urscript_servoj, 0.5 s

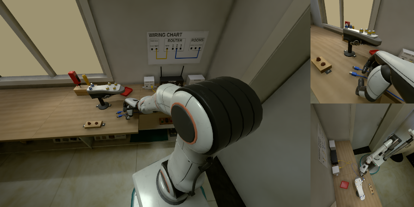R joints 2 -4 141 98 25 -94, 554 115 824, 15 44 -88, 99 -5 14, 9, tips 25 45 155, 25 89 157, 9 62 105, -14 57 94, -30 56 85. Torso joints 355. Base. Camera 15 122 1424, 64 -30 -71, -42 -91 0
servoj([0.0365, -0.0676, 2.4575, 1.7106, 0.4282, -1.6388])
rq_move(238)
set_thumb([0.025, 0.045, 0.155])
set_index([0.025, 0.089, 0.157])
set_middle([0.009, 0.062, 0.105])
set_ring([-0.014, 0.057, 0.094])
set_little([-0.030, 0.056, 0.085])
set_torso([0.355])
set_base([0.000, 0.000, 0.0000])

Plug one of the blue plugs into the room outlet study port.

servoj([0.0214, -0.0396, 2.4433, 1.7401, 0.4386, -1.6609])
rq_move(239)
set_index([0.025, 0.089, 0.156])
set_middle([0.009, 0.062, 0.106])
set_base([0.000, 0.000, 0.0003])
